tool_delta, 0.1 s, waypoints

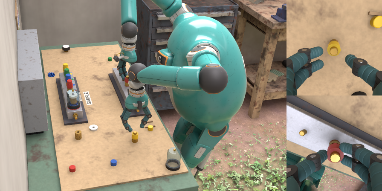R -34 869 1591, -1 100 0, -71 -1 70, 18, tips 0 -18 146, 12 16 146, -12 17 147. L 10 887 1230, 0 100 0, 95 0 33, 34, tips 0 26 146, 12 -26 147, -12 -25 146. Base. Camera 973, 2 52 85, 100 -5 0

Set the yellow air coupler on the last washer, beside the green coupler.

R499501495500500415509t500495501i500505500m500505500 L501501500t500500500i500500500m500501500 B500500500
